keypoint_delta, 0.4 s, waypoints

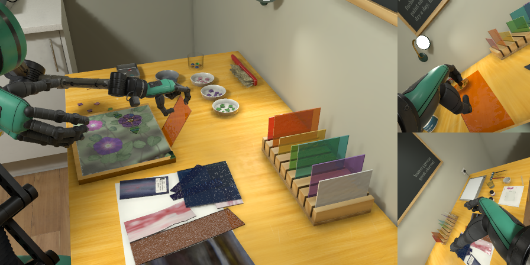R -238 363 620, 72 30 62, 57 25 -78, 96, tips 15 -12 123, 21 106 124, 4 106 125, -13 107 122, -28 104 102. L -76 703 1159, 48 86 16, -81 51 -30, 39, tips 16 -21 106, 17 -76 108, 3 -72 126, -10 -40 66, -21 -39 59. Camera 816, -1 57 82, 100 2 0

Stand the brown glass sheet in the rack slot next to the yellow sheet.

R500500500 L489501497512493504503494501t500500500i500503499m501499500r500499500l500500500
